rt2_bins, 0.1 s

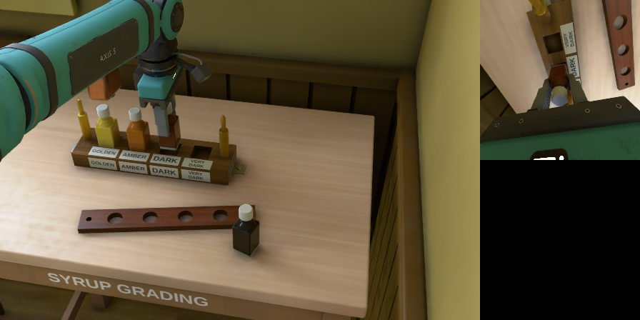R 635 -84 97, 0 0 -100, -100 0 0, 33. Camera -159 -390 761, 72 15 -67, 19 -98 -1

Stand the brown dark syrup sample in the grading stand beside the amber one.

0 128 129 126 128 128 128 201
